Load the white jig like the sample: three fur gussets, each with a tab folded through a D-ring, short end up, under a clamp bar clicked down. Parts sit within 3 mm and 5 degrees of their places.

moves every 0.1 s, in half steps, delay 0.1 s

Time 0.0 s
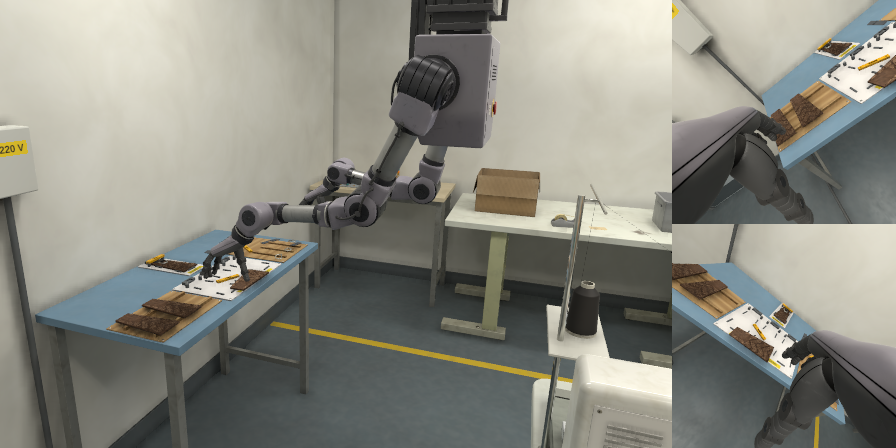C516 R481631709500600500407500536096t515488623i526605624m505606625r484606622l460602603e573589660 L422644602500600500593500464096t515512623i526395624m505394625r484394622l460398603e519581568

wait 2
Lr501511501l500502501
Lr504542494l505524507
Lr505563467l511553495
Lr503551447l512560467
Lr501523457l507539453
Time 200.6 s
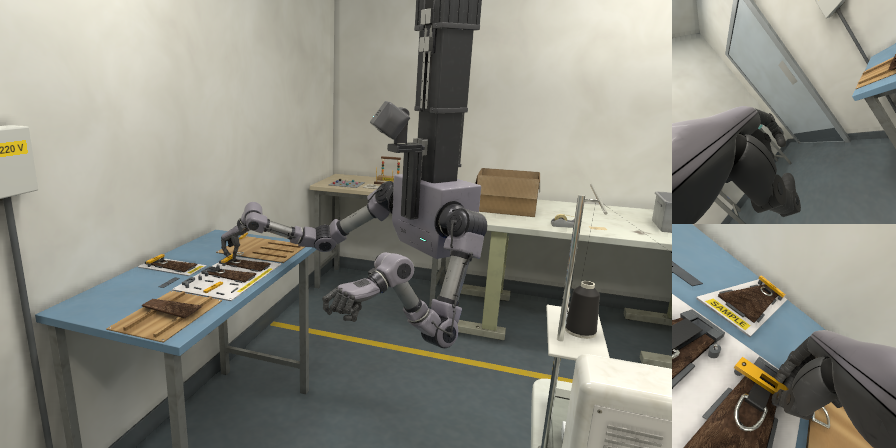C516 R389688768499600498406500534009t513532624i521556625m505556624r488543556l472540551e490668766 L501662568458588479578547540023t515480608i523428609m505456574r489460566l473463560e584694613

R501494502
R501492502
hold
hold
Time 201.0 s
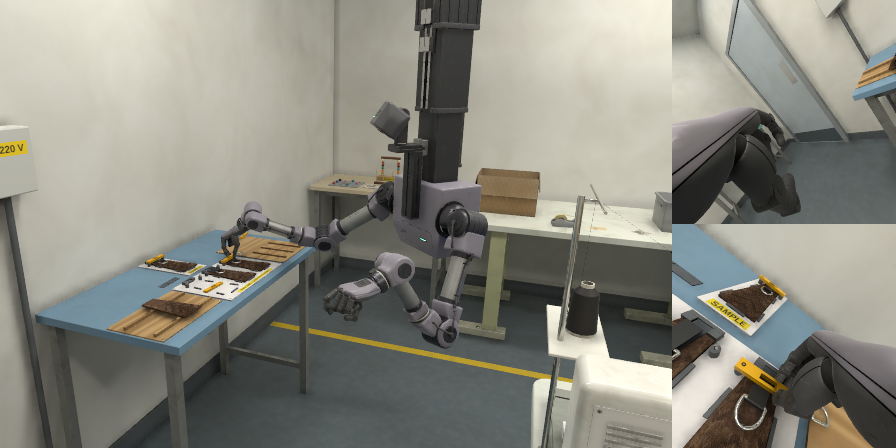C516 R389688768500600498406501534009t513533624i521557625m505557624r488543556l472540551e489667765 L502662568458588479579547540023t515480608i523428609m505456574r489460566l473463560e583694613

Rt504530488i499485494m500487494
Rt500501500i500499500m500499500
Rt500499500i500501500m500501500
hold
Rt500500499i500500499m500500499
Ri500500499m500500499
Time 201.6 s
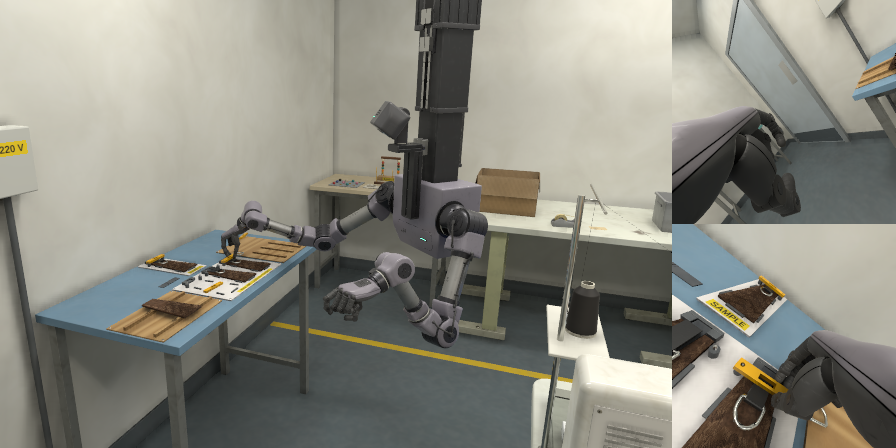C516 R389687768500600498406501534014t513530625i521559626m505559625r488543556l472540551e489667765 L502662568458588479579547540023t515480608i523428609m505456574r489460566l473463560e584694613

Rt500496499i500505499m500504499r500500501
Rt501494500i501509500m500509500r500498505l500499504
Ri501509500m500510501r500499505l501498505
Rt501497500m500506501r500499505l501498506
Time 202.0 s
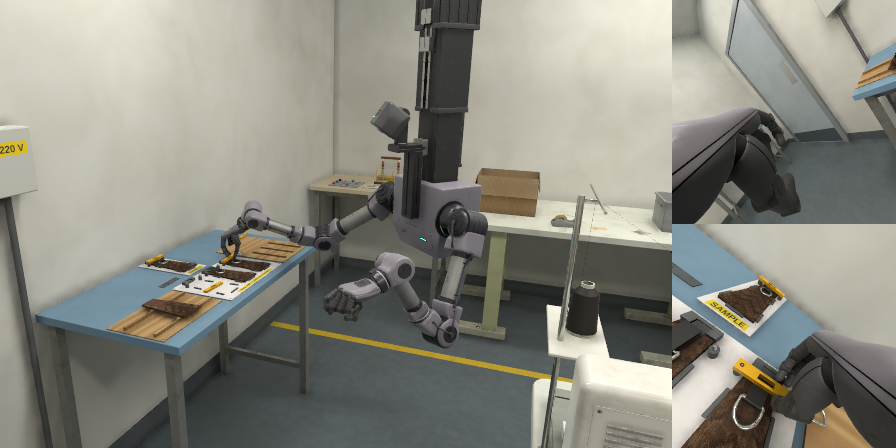C516 R389687768500600498406501534021t514527624i522563625m505563624r488542557l472540552e489667765 L502662568458588479579547540023t515480608i523428609m505456574r489460566l473463560e584694613

Rt501500500i500502500r500499505l500499504
Rr500499505l500499503
R500496500
R500488500l500500501
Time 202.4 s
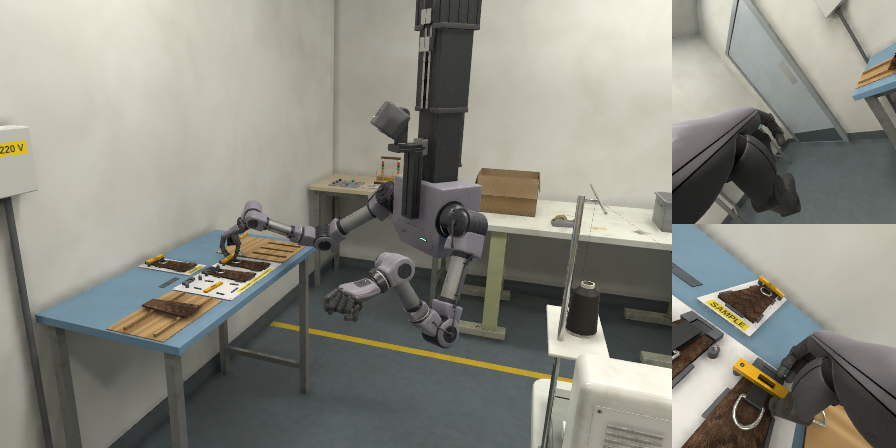C516 R389687768500600498406501534029t515525624i522569625m505569625r489540564l473538558e489667765 L502662568458588479579547540023t515480608i523428609m505456574r489460566l473463560e584694613

R500474500r500500501
R500460500
R498458501
R498466501
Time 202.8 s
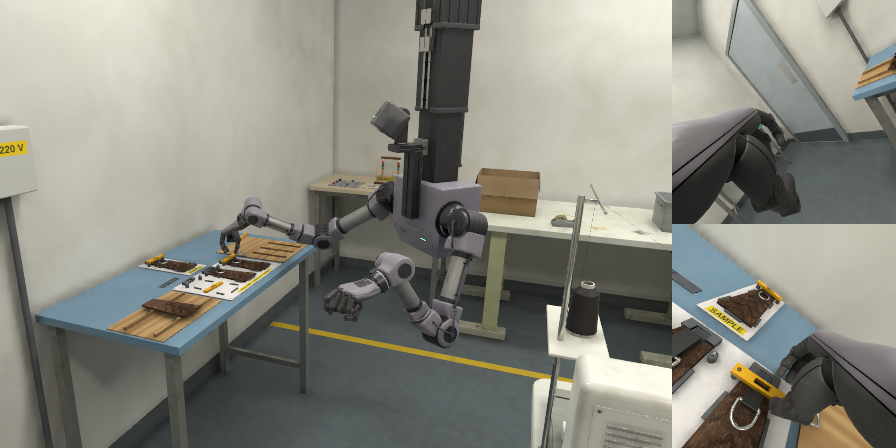C516 R389682768500600498406501534029t515525624i522569625m505569625r489540566l473538559e488665765 L502662568458588479579547540023t515480608i523428609m505456574r489460566l473463560e584694613

R500480500
R503492501
hold
R500500500
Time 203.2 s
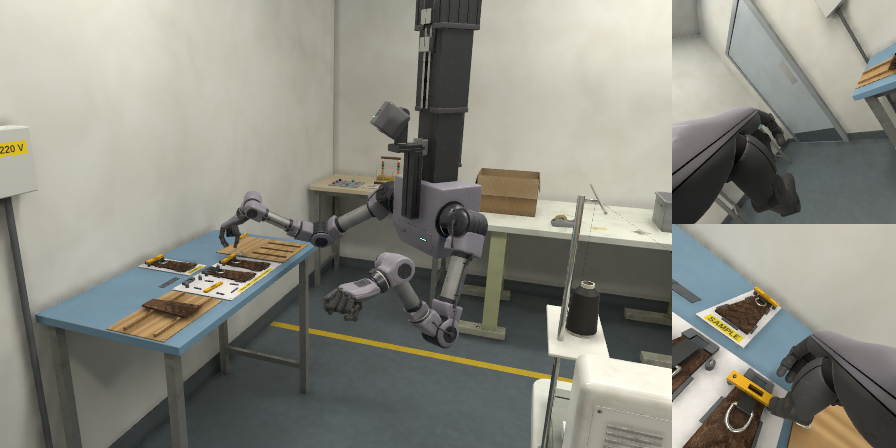C516 R389677768500600498406501534029t515525624i522569625m505569625r489540566l473538559e486663765 L502662568458588479579547540023t515480608i523428609m505456574r489460566l473463560e584694613

hold
R499500489
R500502473
R500502448
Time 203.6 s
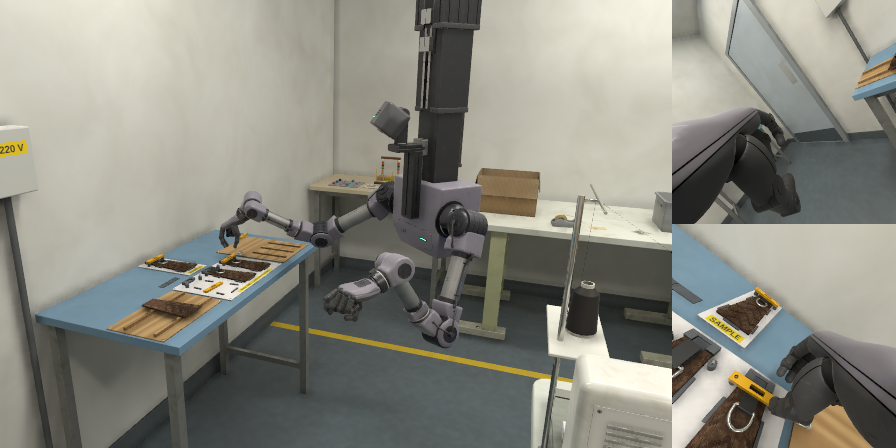C516 R389677767500600498406501534029t515525624i522569625m505569625r489540566l473538559e486663764 L502662568458588479579547540023t515480608i523428609m505456574r489460566l473463560e584694613

R500504426
R500504410
R500504401
R499504394502502499500
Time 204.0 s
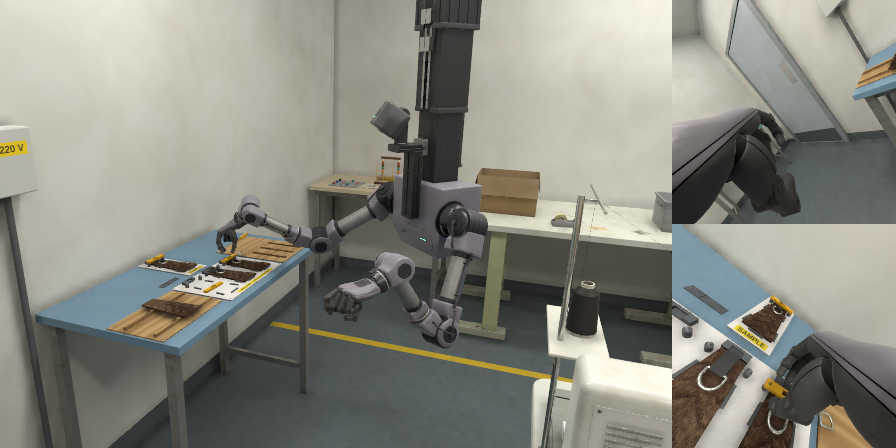C516 R389677750500600498406501534029t515525624i522569625m505569625r489540566l473538559e485665753 L502662568458588479579547540023t515480608i523428609m505456574r489460566l473463560e584694613

R499504394
R502504395
R502506395
R500506396
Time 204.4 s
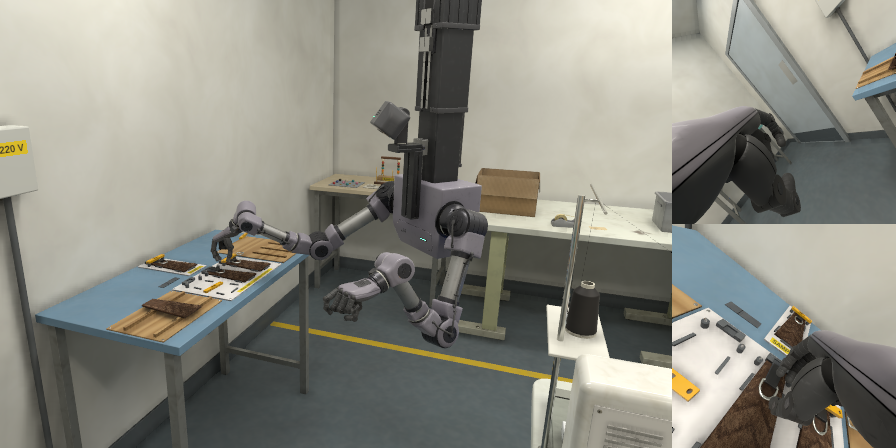C516 R389678727500600499406501535029t515525624i522569625m505569625r489540566l473538559e485665733 L502662568458588479579547540023t515480608i523428609m505456574r489460566l473463560e583694613

R499504399
R499502412503500501500
R499502424
R501502441
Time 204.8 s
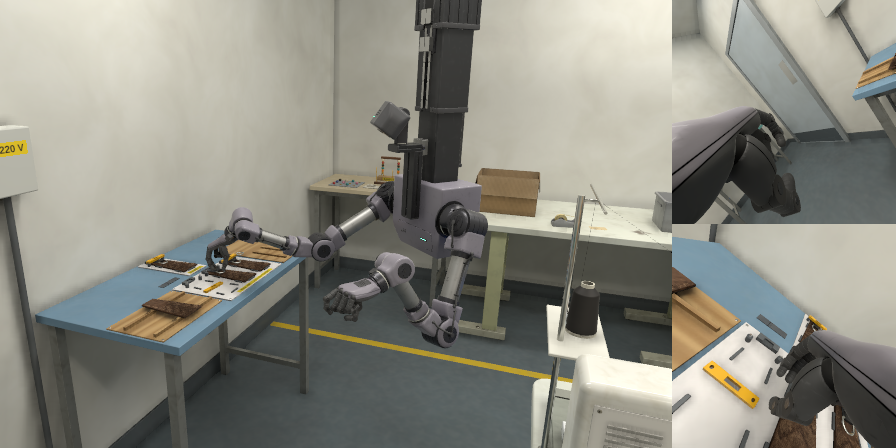C516 R389679706500600500406500535029t515525624i522569625m505569625r489540566l473538559e486661717 L502662568458588479579547540023t515480608i523428609m505456574r489460566l473463560e584694613

R502502461
R500502478
hold
R500500500
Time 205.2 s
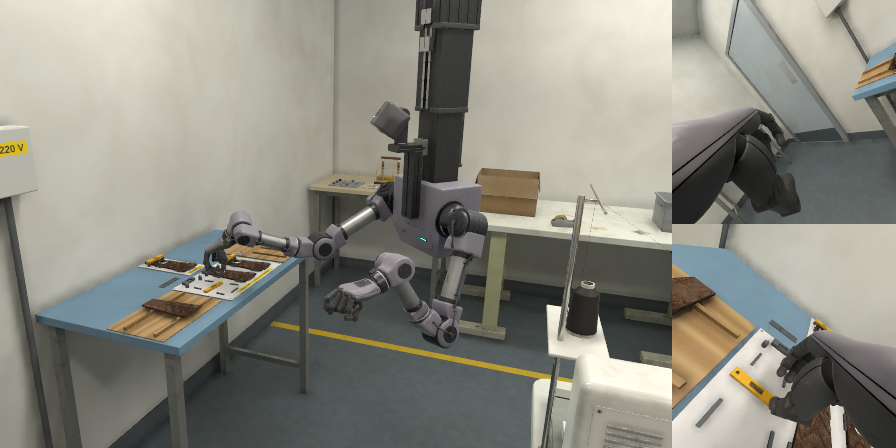C516 R389679698500600500406500535029t515525624i522569625m505569625r489540566l473538559e486658711 L502662568458588479579547540023t515480608i523428609m505456574r489460566l473463560e584694613

hold
R500500500
R500508500500504500500
R498522501500508500500
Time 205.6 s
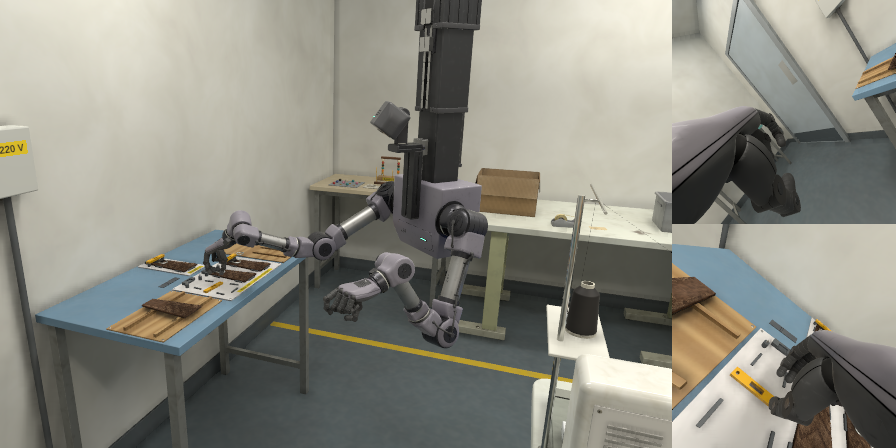C516 R389679698500600500406500535029t515525624i522569625m505569625r489540566l473538559e486658711 L502662568458588479579547540023t515480608i523428609m505456574r489460566l473463560e584694613

R498534501500510500500
R500540500500512500500
R500538500500510500500
R500530500
